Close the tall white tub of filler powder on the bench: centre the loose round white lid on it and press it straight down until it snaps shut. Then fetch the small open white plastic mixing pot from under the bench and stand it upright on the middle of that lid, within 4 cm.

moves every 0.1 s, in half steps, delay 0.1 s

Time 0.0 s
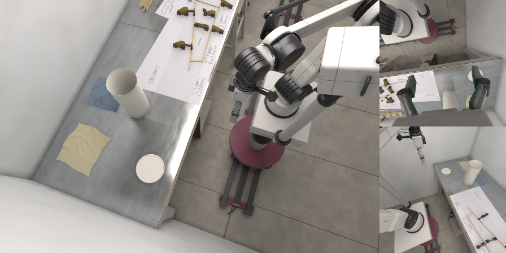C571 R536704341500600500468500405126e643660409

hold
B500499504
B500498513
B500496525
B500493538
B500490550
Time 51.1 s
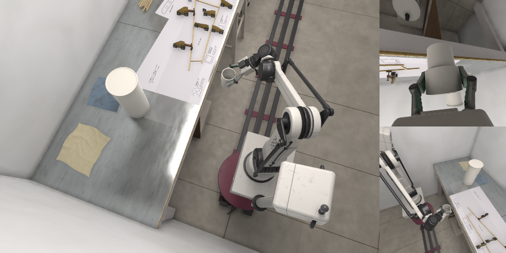C571 R538792422425564485519500402076e587696320

R500454500e499442506
R500466500e499454506
R500476500e499470503
hold
hold
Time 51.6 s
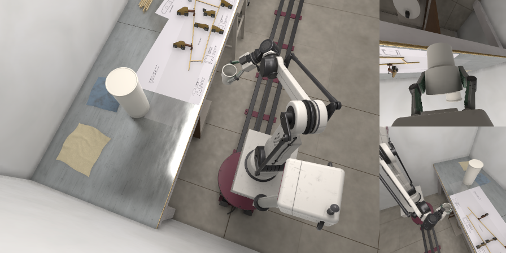C571 R538784422425564485519500402076e587686321

hold
hold
R484482498500502500500
R467464498500504500500
R442438496500506500500
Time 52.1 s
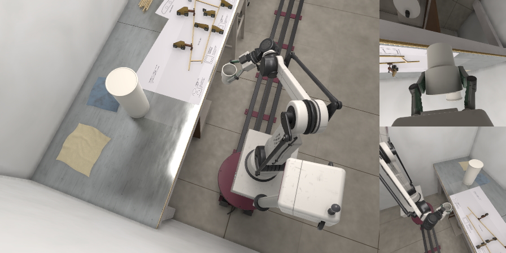C571 R537782422425564485519500402076e587686320

R423418494500508500500
R410404496501508502500
R405396495501508502500
R402394494501510502500
R402394494501510502500
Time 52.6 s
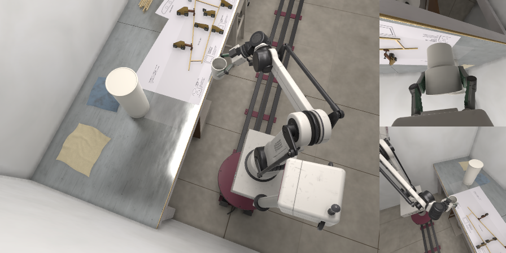C571 R523767422425565488515500401076e587685311

R401396493499510503500
R401396493499510503500
R397398490499510503500
R394400487502512503500
R391404485502512503500
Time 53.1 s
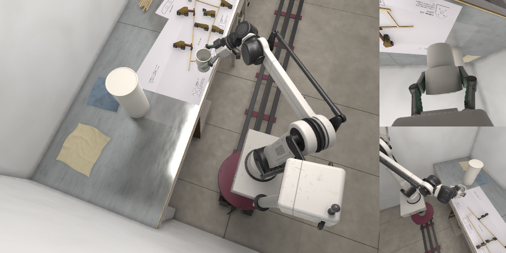C571 R501745420424565494508499400076e589685305

R388408482499514503500
R386416478499514503500
R383422473499516503500
R379428468501518502500
R376434463501518502500
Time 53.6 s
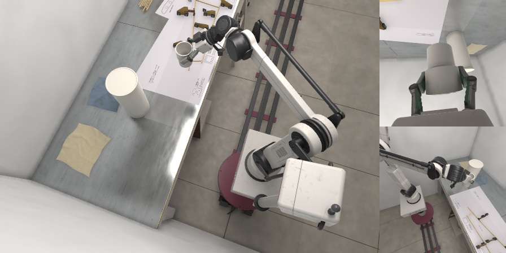C571 R479728417424565501498500400076e590685304

R375440459501520502500
R373448456501520504500
R373458451499522503500
R372466447499522503500
R370472444501524502500
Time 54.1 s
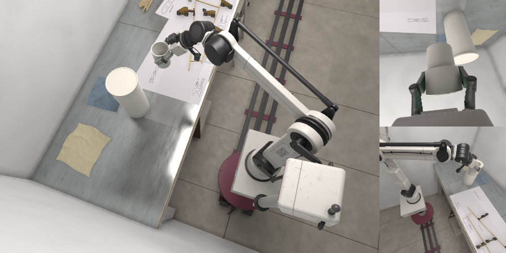C571 R457718409425565511486500401076e589685307

R370476441501524502500
R369480439501524502500
R369480439501524502500
R370484441501524502500
R372492444501522502500
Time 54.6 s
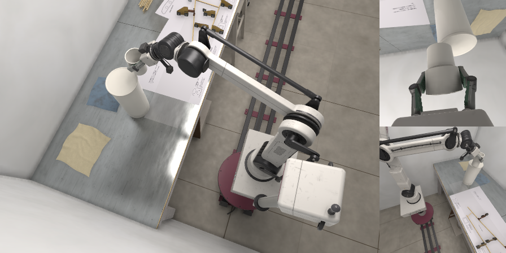C571 R428713397428565524468500405076e582685313

R384510458499518503500
R403530474499512503500
R428540491
R452542501
R473530504500502500500
